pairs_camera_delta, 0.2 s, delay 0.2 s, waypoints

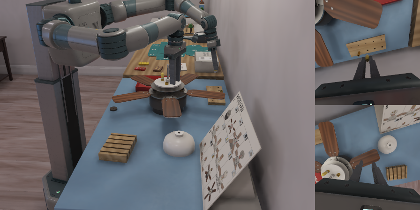R 80 -113 1432, 1 90 43, -49 38 -78, 35. L 337 -218 1819, 22 89 39, 18 -43 88, 14. Base. Camera 771, -1 -90 -43

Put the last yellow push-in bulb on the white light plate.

R: position x=+0 y=+0 z=+0 rotation rx=-0.1 ry=-0.9 rz=+0.1 | L: position x=-89 y=+9 z=-120 rotation rx=-0.1 ry=+28.1 rz=+13.7 grip=-14 | base forward=+0 left=+0 turn_left=+0.0
